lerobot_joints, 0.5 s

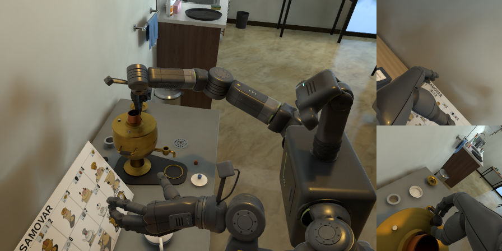R joints 114 23 -96 51 63 -107 98, 660 -311 285, 0 0 -100, 20 -98 0, 27, tips 15 26 123, 25 67 125, 6 68 124, -10 41 58, -21 42 51. L joints 66 46 -8 136 41 -97 117, 491 243 465, 73 -64 -24, -66 -75 -1, 96, tips 15 12 123, 21 -106 124, 4 -106 125, -13 -107 122, -28 -104 102. Torso joints 196. Base. Camera 362 611 921, 8 -80 -60, -99 -14 6
{"right_j1.pos": 113.6, "right_j2.pos": 23.3, "right_j3.pos": -95.5, "right_j4.pos": 51.2, "right_j5.pos": 63.3, "right_j6.pos": -107.3, "right_j7.pos": 97.9, "right_grip.pos": 28, "right_thumb_x.pos": 14.6, "right_thumb_y.pos": 25.7, "right_thumb_z.pos": 123.2, "right_index_x.pos": 24.5, "right_index_y.pos": 67.2, "right_index_z.pos": 124.8, "right_middle_x.pos": 6.4, "right_middle_y.pos": 68.4, "right_middle_z.pos": 124.4, "right_ring_x.pos": -9.9, "right_ring_y.pos": 40.8, "right_ring_z.pos": 57.6, "right_little_x.pos": -21.4, "right_little_y.pos": 41.5, "right_little_z.pos": 51.4, "left_j1.pos": 66.4, "left_j2.pos": 45.7, "left_j3.pos": -7.7, "left_j4.pos": 135.6, "left_j5.pos": 40.8, "left_j6.pos": -96.8, "left_j7.pos": 116.8, "left_grip.pos": 100, "left_thumb_x.pos": 15.1, "left_thumb_y.pos": 12.0, "left_thumb_z.pos": 123.1, "left_index_x.pos": 21.1, "left_index_y.pos": -105.6, "left_index_z.pos": 124.2, "left_middle_x.pos": 4.0, "left_middle_y.pos": -106.2, "left_middle_z.pos": 125.3, "left_ring_x.pos": -12.6, "left_ring_y.pos": -106.9, "left_ring_z.pos": 121.5, "left_little_x.pos": -28.1, "left_little_y.pos": -104.4, "left_little_z.pos": 102.2, "t1.pos": 196.1, "forward.pos": 0.0, "left.pos": 0.0, "turn_left.pos": 0.0}

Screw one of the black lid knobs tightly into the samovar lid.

{"right_j1.pos": 113.4, "right_j2.pos": 43.8, "right_j3.pos": -90.7, "right_j4.pos": 74.6, "right_j5.pos": 71.5, "right_j6.pos": -77.0, "right_j7.pos": 47.2, "right_grip.pos": 34, "right_thumb_x.pos": 13.8, "right_thumb_y.pos": 22.0, "right_thumb_z.pos": 123.9, "right_index_x.pos": 24.5, "right_index_y.pos": 70.0, "right_index_z.pos": 125.4, "right_middle_x.pos": 6.4, "right_middle_y.pos": 70.2, "right_middle_z.pos": 124.7, "right_ring_x.pos": -9.9, "right_ring_y.pos": 40.3, "right_ring_z.pos": 61.7, "right_little_x.pos": -20.9, "right_little_y.pos": 38.9, "right_little_z.pos": 55.5, "left_j1.pos": 66.3, "left_j2.pos": 45.7, "left_j3.pos": -7.8, "left_j4.pos": 135.5, "left_j5.pos": 40.7, "left_j6.pos": -96.7, "left_j7.pos": 116.8, "left_grip.pos": 100, "left_thumb_x.pos": 15.0, "left_thumb_y.pos": 12.0, "left_thumb_z.pos": 123.1, "left_index_x.pos": 21.1, "left_index_y.pos": -105.6, "left_index_z.pos": 124.2, "left_middle_x.pos": 4.0, "left_middle_y.pos": -106.2, "left_middle_z.pos": 125.3, "left_ring_x.pos": -12.6, "left_ring_y.pos": -106.9, "left_ring_z.pos": 121.5, "left_little_x.pos": -28.1, "left_little_y.pos": -104.4, "left_little_z.pos": 102.2, "t1.pos": 196.3, "forward.pos": 0.2, "left.pos": -0.2, "turn_left.pos": 0.0}
